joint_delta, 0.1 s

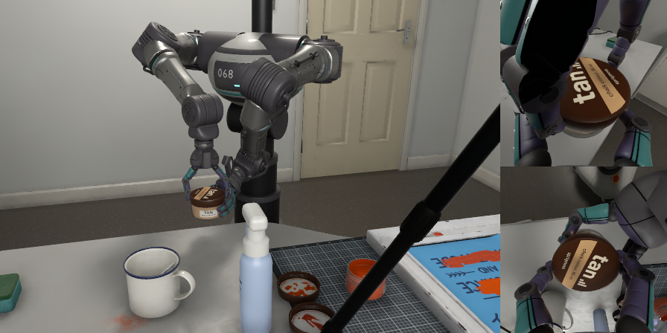R joints 102 -13 55 71 115 57 119, 337 76 845, 5 4 -100, -69 72 0, 64, tips 0 -36 96, 8 38 97, -8 40 97. L joints 91 0 24 120 5 100 67, 337 80 819, 94 -6 -33, -7 -100 -1, 58, tips 0 34 96, 8 -35 97, -8 -36 97. Torso joints 302. Camera 997 579 1219, -80 -48 -36, -52 86 0

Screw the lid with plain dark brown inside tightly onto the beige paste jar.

R501499498501500499511501t500499500i500501500m500501500 L499501506499510502499485t500464490i500528496m500528495
